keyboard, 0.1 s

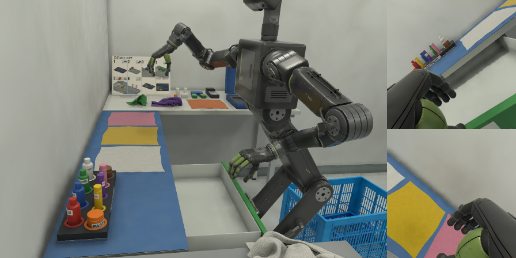R -148 235 1519, 0 100 0, -97 0 -25, 48, tips 15 16 124, 21 79 126, 4 79 125, -12 79 122, -27 82 109. L 185 504 1006, -40 92 -6, 90 40 14, 45, tips 15 -17 124, 21 -76 126, 4 -77 126, -13 -77 122, -27 -79 109. Base. Camera 1321, 2 32 95, 100 -5 0

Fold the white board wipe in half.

R> a5 f10 s12 q1 x5 thumb 0 4 0 index 0 -2 0 little 0 -1 0 L> a18 r2 e1
